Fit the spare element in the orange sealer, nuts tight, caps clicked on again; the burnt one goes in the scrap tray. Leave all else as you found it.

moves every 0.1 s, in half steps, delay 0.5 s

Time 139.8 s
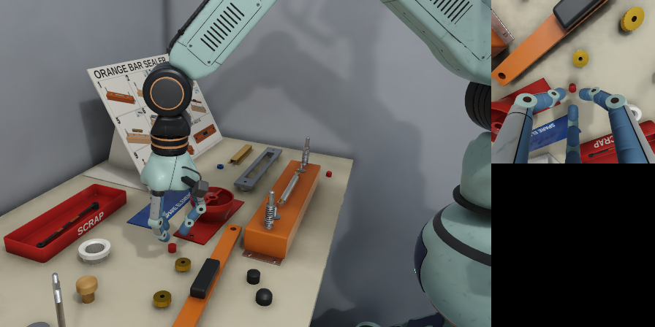C523 R476597402500600500402500482023t500477646i516509646m484509646e538473407

R503532497t500496503i508505504m492505504
R501532497
R500524500
hold
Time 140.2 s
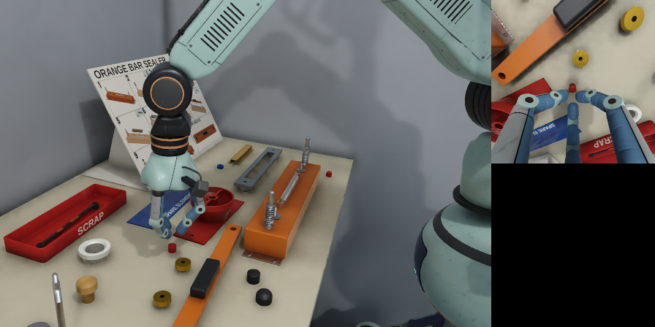C523 R476597402500600500402500482010t500484644i510506643m490506643e538473407

hold
R502500499
hold
Rt500505500i496498500m504498500
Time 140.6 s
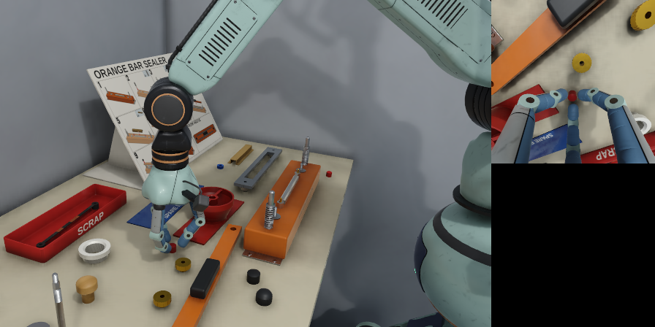C523 R476603402500600500402500482021t500481647i516509646m485509646e535476407

hold
Rt500505500i496498500m504498500
Rt500505500i496497500m504497500
Rt500505500i496497500m504497500
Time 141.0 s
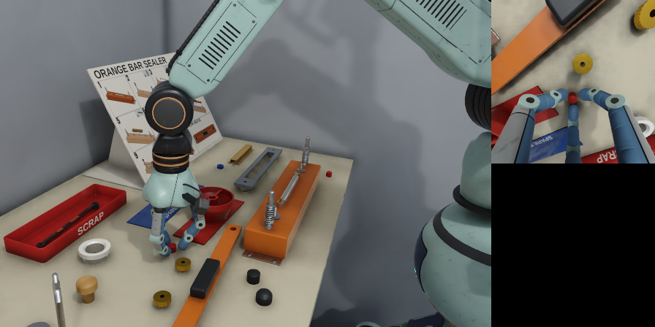C523 R477604402500600500402500482022t500481647i516510646m484510646e535477407

Rt500502499i498498499m503498499
Rt500506496i493496495m507496495
Rt500509494i488493492m512493492
R501492502t500510495
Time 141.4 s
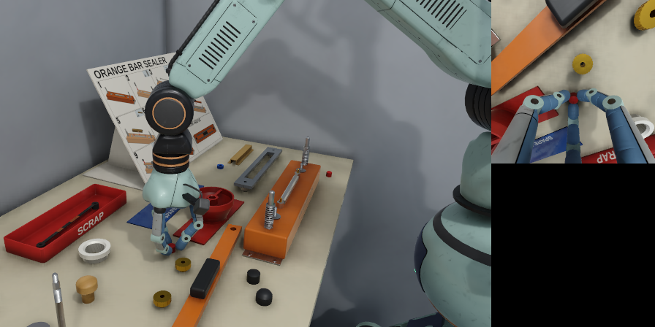C523 R477604402500600500402500482014t500486647i513508647m487508647e535477407

R503478503
R520464510
R543452521i489494494
R563450529
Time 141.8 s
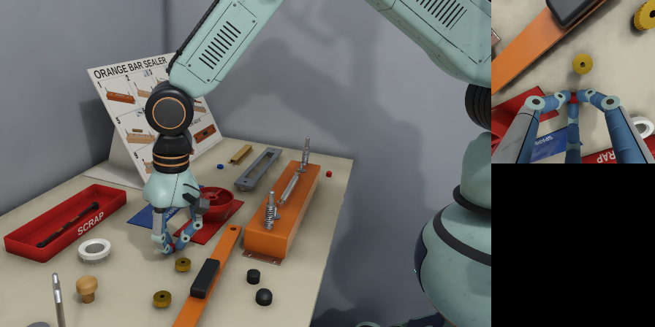C523 R477604402500600500402500482011t500488647i512507646m488507646e535477407

R576456535
R581466537
R586470540501500497500
R586474540
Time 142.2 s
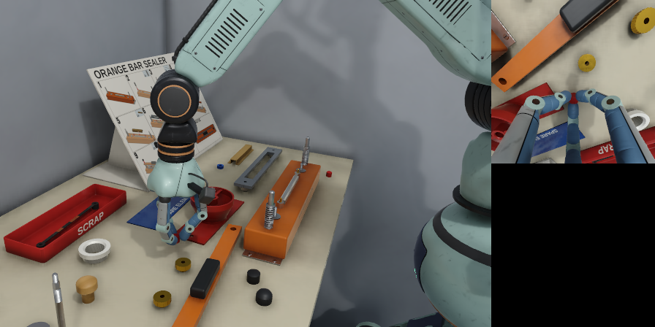C523 R480598404499600500402499482010t500488646i512507646m488507646e538473408

R589478541
R586484540
R586488540
R578494536
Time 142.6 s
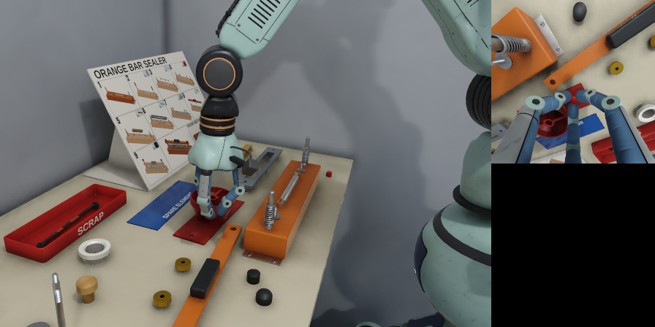C523 R496589412499600500402499482010t500488646i512507646m488507646e550460412

R559502528
R534506518
R513504506
R503500501
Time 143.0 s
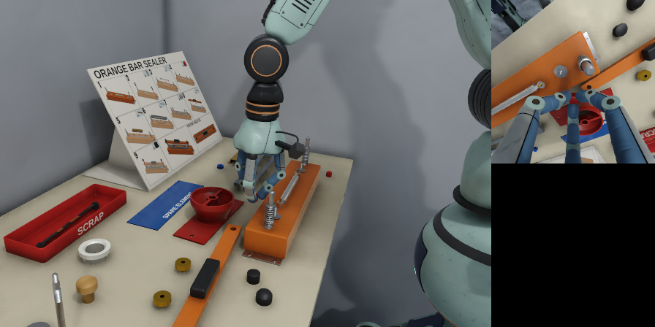C523 R516585421499600500402499482010t500488646i512507646m488507646e563451415

hold
hold
hold
R500502500499498498500
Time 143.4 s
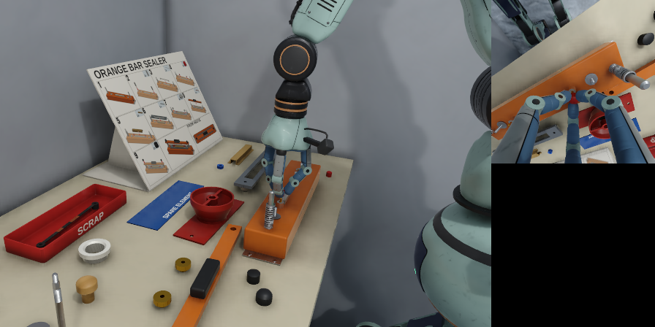C523 R527585426500600500402500482010t500488646i512507646m488507646e570448417

R503506501
R503510501
R500510500
R500508500
R500508500
R500508500
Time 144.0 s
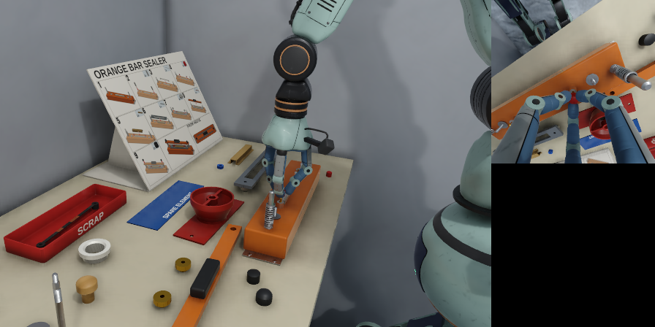C523 R527585426501600500402501481010t500488646i512507646m488507646e570448417

hold
hold
hold
Rt500513493i483491490m517491490
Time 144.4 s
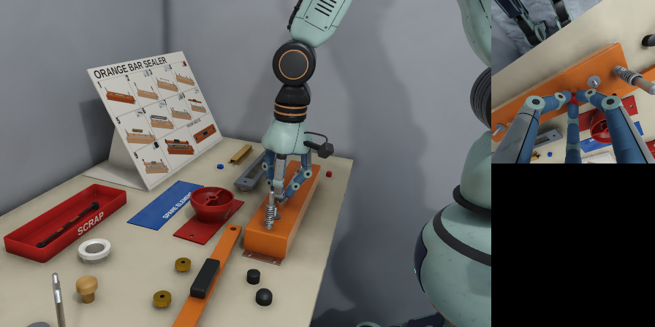C523 R527587427501600500402501481010t500488646i512507646m488507646e568449418

R500504500t500516491i480490487m520489487
R500508500
R500508500
R500508500
R500512500
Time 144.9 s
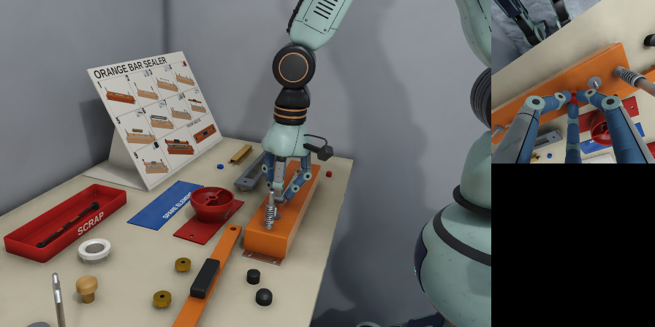C523 R527588427501600500402501481010t500488646i512507646m488507646e567449418

hold
hold
R500504500498500501500t500512494i485492492m515491491
R500500500t500504498i495497497m506497497
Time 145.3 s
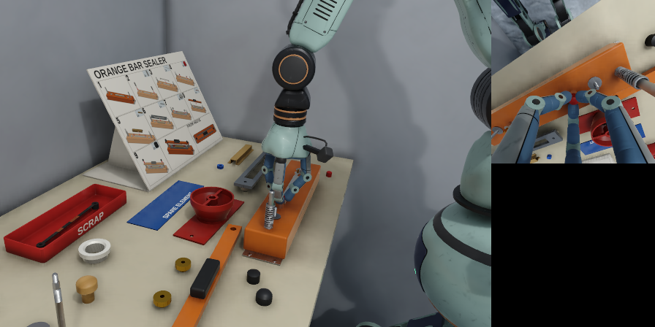C523 R527589427501600500402501481009t500489646i511507645m489507646e566450418

Rt500499500i501500500m499500500
R500498500t500497500i502501500m498501500
R500476500t500496500i503502500m497502500
R503456501
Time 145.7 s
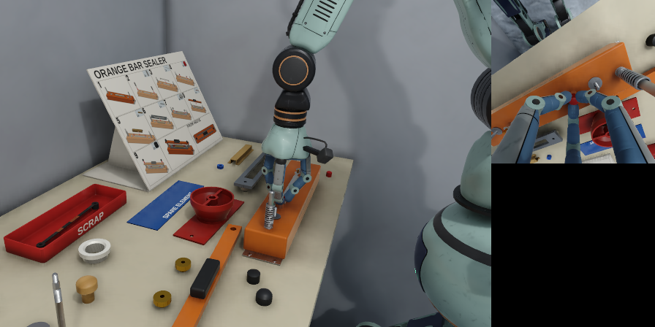C523 R527590427501600500402501481009t500489646i511507645m489507646e566450418

R508454510500504500500t500497500i501501500
R515460524500510500500t500497500i501500500
R525466548500520500500m499500500
R539470569500530500500i502500501
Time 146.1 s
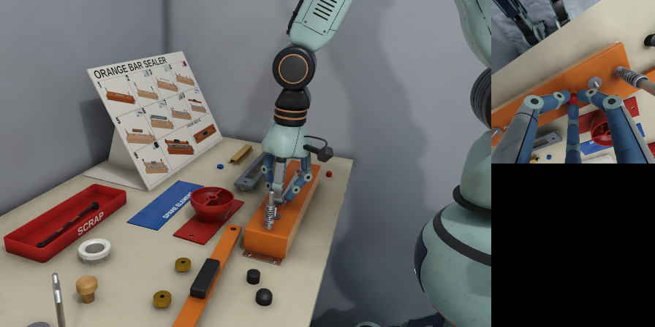C523 R527588427500600499402500481014t500486646i513508646m486508646e567450418

R547476579500536500500m499500501
R546480583502536499500i501501501
R547484585501536497500
R547486585501536497500
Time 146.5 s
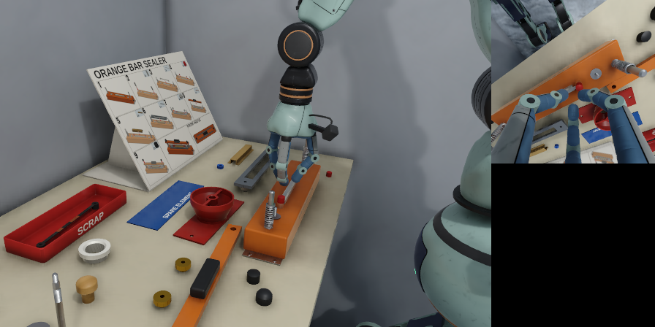C523 R529579431500600499401500486019t500482646i515509646m485509646e575445417

R548492583502536499500
R548496583502536499500
R546502583502536499500
R547506585501536497500
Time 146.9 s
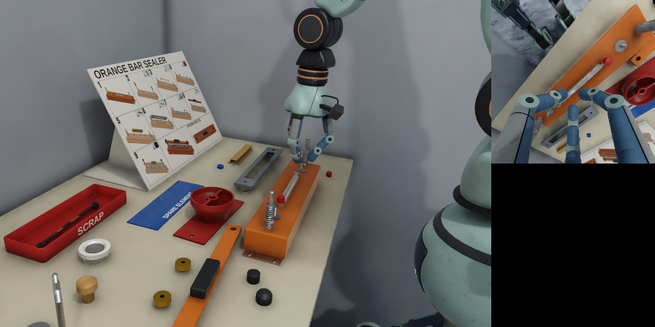C523 R539574448499600499401499512021t500481646i516509647m484509647e583442419

R547514587501536497500
R546524583502536499500
R545538580502536499500
R543554576502532499500
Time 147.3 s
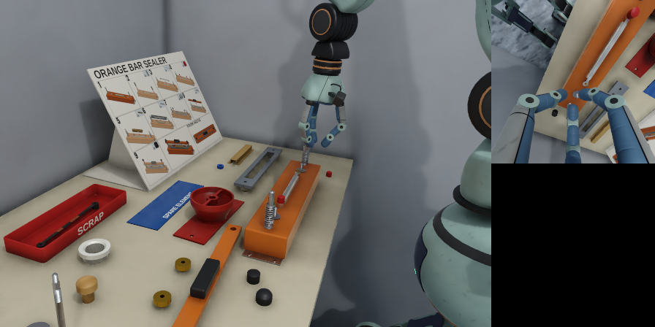C523 R549572467499600499408499539022t500481646i516510647m484509647e585443423

R534572560502526499500
R524584545502520499500
R513576525502510499500
R505560509502504499500
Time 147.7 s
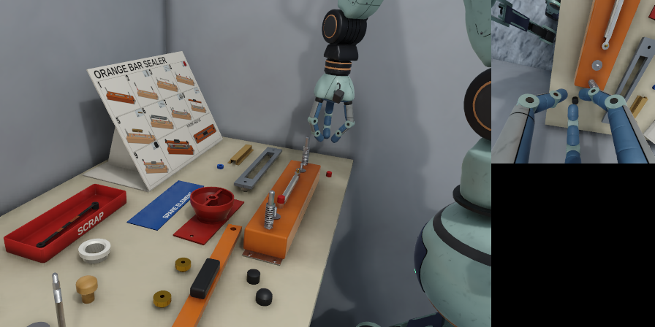C523 R560576485499600499422500562022t500481646i516510647m484509647e584446433

R501534502
hold
hold
hold
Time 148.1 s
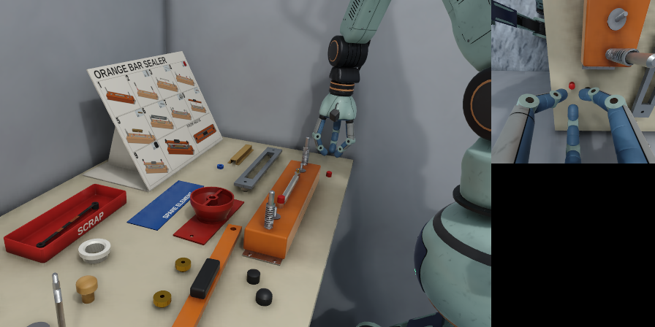C523 R566591497499600499434500575022t500481646i516510647m484509647e581455449

hold
R499514498501500497500
R501530497
R501534497
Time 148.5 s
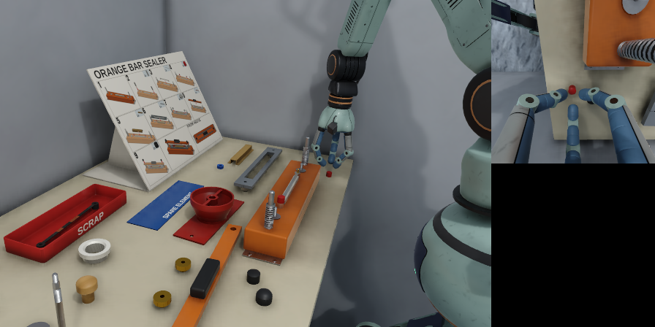C523 R566598498499600499435500576022t500481646i516510647m484509647e579460455

R500526500
R500514500
R500506500
hold
hold
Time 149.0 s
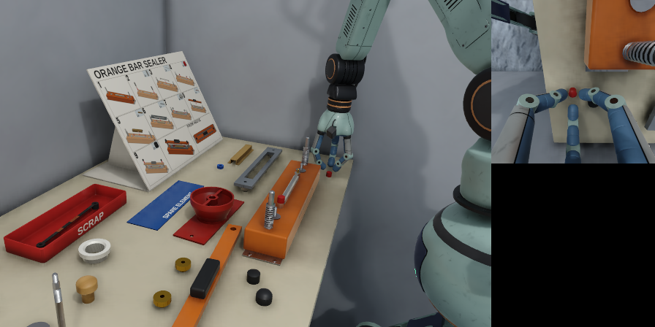C523 R567601498500600500435500576022t500481646i516510647m484509647e577462457

Rt500504501i496497500m505497500
hold
Rt500505500i495497500m505497500
Rt500506500i495497500m506497500
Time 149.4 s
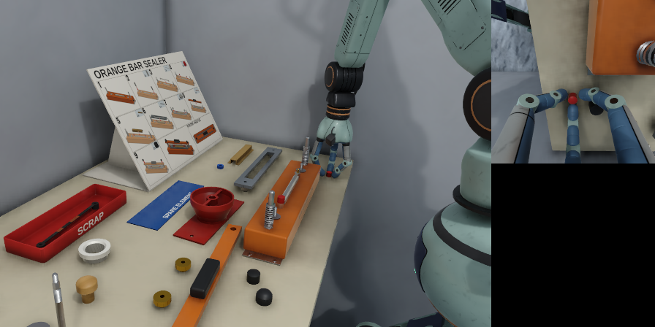C523 R567605498500600500435500576022t500481646i516510647m484509647e576465459

Rt500502499i498499499m503499499
Rt500505497i493496496m507496496
Rt500508495i489494493m511493492
R500500500t500510495i487493492m513492492
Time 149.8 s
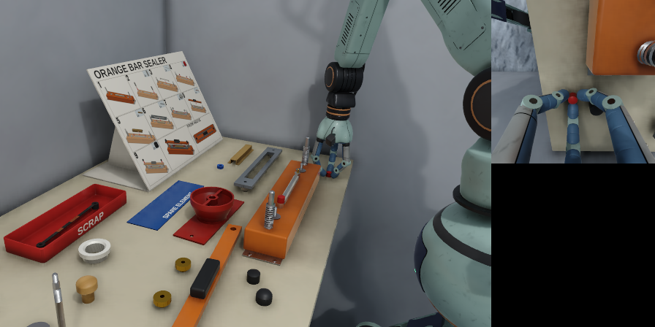C523 R567605498500600500435500576014t500485647i513507647m487507647e576465459

R500496500
R500484500m512494493
R500466500
R497440499i488493493
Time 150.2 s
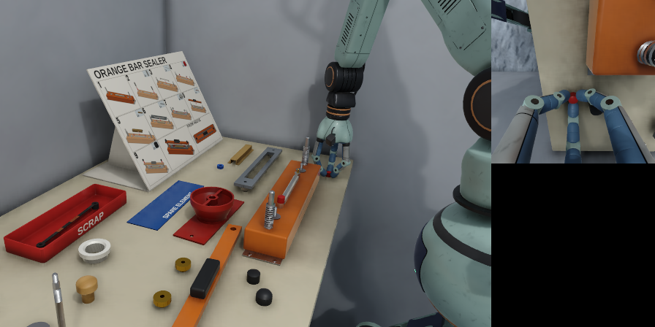C523 R567605498500600500435500576011t500486647i512507647m489506647e576465459

R495420493
R488412485
R479412478
R469420464
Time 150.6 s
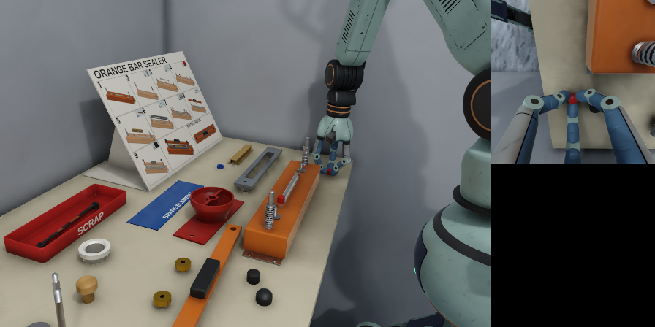C523 R567602498500600500435500576010t500487646i511507646m489506647e577464458

R457432449
R449452437
R442474431
R437498429
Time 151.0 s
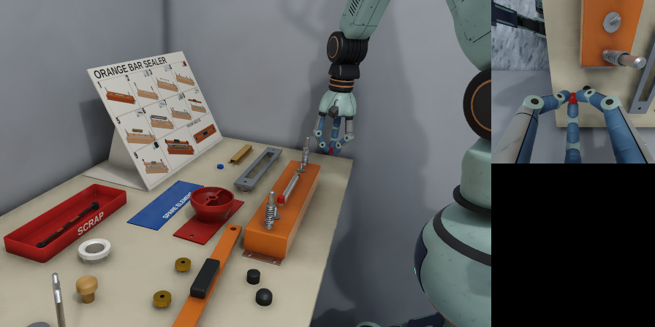C523 R565584495500600501435500576010t500487646i511506646m489506646e581454447

R439518428
R445542434
R456558446
R472560468
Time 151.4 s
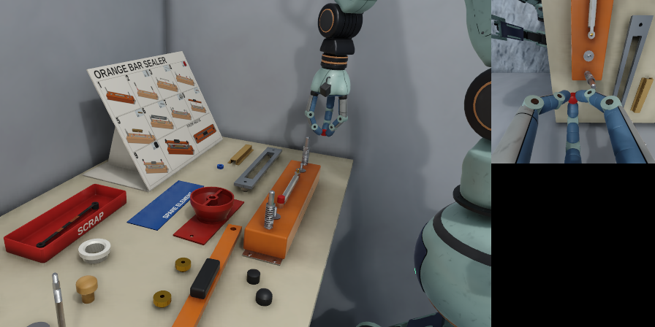C523 R555571483500600501435500576010t500487646i511506646m489506646e584446432

R486550484
R495528493
hold
hold
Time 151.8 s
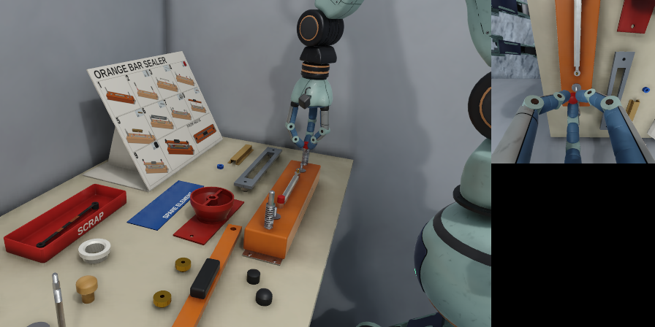C523 R543577468501600501435500576010t500487646i511506646m489506646e580446428

hold
hold
R501504502
R503508501
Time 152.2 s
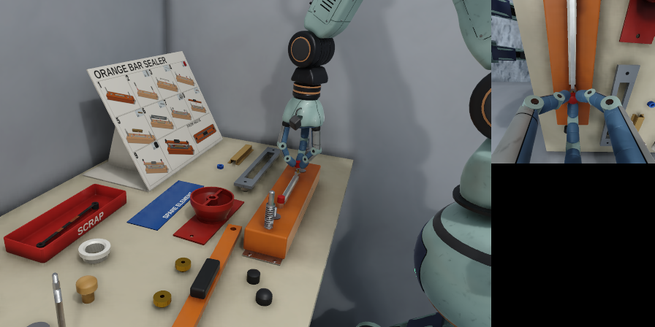C523 R539586465500600500435500576010t500487646i511506646m489506646e573450431

R503508501500498500500
R500508500
R500510500
R500510500
R500508500
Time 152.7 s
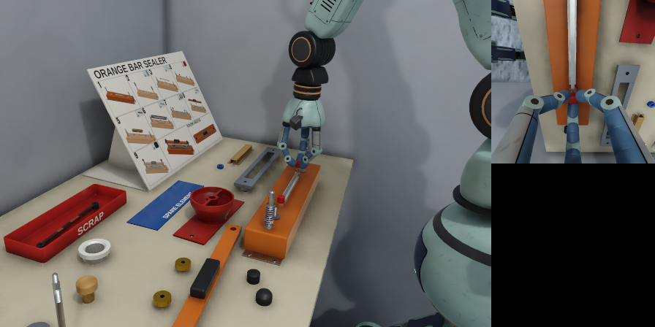C523 R540586465500600500435500576010t500487646i511506646m489506646e573450432

hold
hold
hold
R500502500t500514493i483489489m518491489
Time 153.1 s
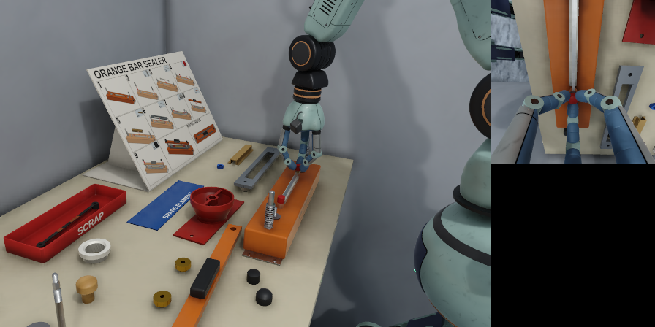C523 R540588465500600500434500575010t500487646i511506646m489506646e572451433

R500504500t500516491i480487486m521490486
R500506500t500516491
R500508500i479488486m521489486
R500510500
R500510500
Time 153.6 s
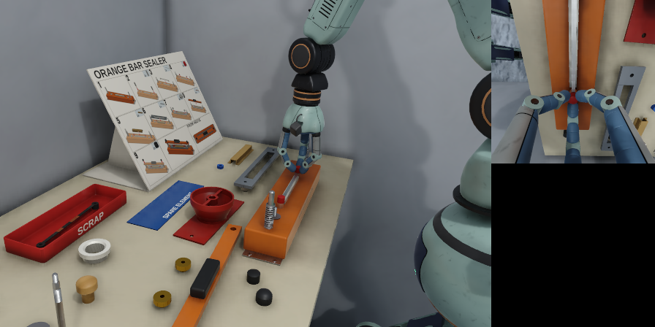C523 R540589465500600500434500575010t500487646i511506646m489506646e571452433

R500510500
hold
hold
R500504500t500508496i489494494m511495494
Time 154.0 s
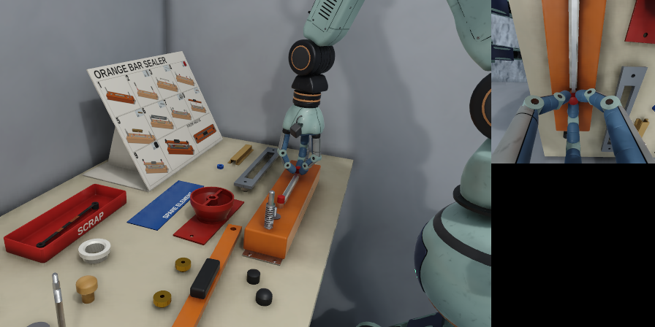C523 R540590465500600500434500575008t500488646i511506646m490506646e571452434

R500500500t500501500i499500500m501500500
Rt500498500i502501500m498501500
R500498500t500496500i503502500m497502500
R500476500t500489500i508505500m490505500
R499452503t500484500i514508500m485509500
R491454516500496500500t500488500i510506500m488507500
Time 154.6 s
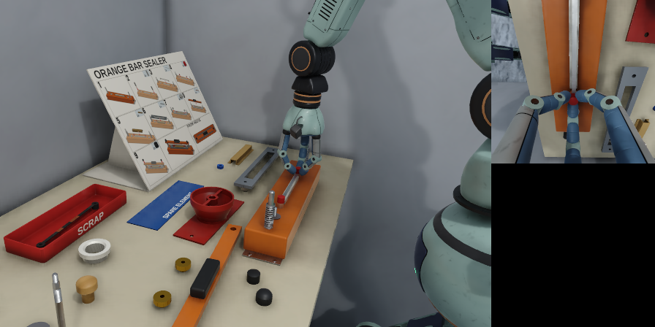C523 R540590465500600500434500575009t500488646i512506646m490505646e571452434

R480468534500492500500t500495500
R464490561497486499500
R454508582497480499500
R449520592499476498500
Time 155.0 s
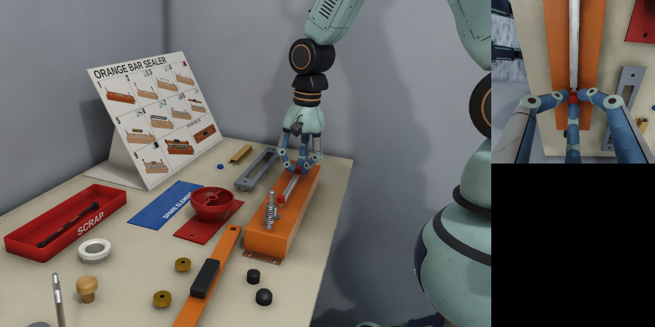C523 R540588465500600500434500575019t500482646i516508646m486508646e572451433

R449524592499478498500
R447528591500478500500
R448530592500478500500
R449530592500478500500
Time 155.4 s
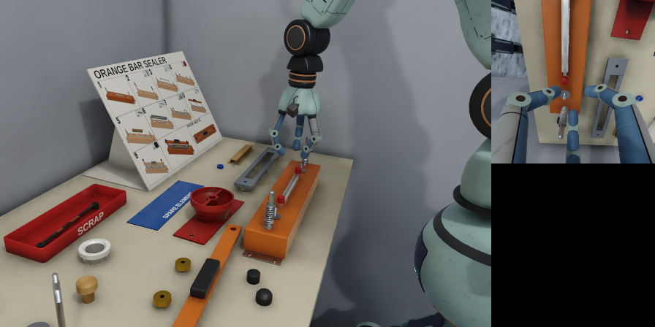C523 R536581472500600499430500571043t500471646i525514646m474515646e573450433

R451530589500478500500
R449532590502478499500
R452532587502478499500
R458528574502482499500
